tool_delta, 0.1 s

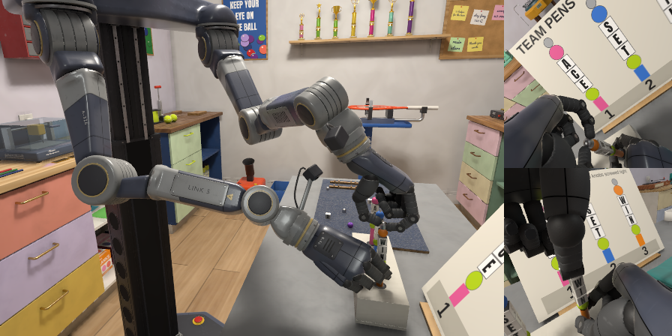R 217 334 493, 71 66 24, 43 -14 -89, 0, tips 16 36 124, 16 56 125, 7 45 64, -10 43 56, -22 42 51. L 217 254 498, 0 100 0, -97 0 25, 0, tips 11 -36 106, 25 -56 108, 6 -45 79, -10 -41 70, -22 -40 62. Base. Camera 412, 0 28 96, 100 2 0

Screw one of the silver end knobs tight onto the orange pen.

R500500499t500507498i501493497m500500500r500500500l500500500 L500500500500500500500t497501500i502500500m500500500r500500500l500500500
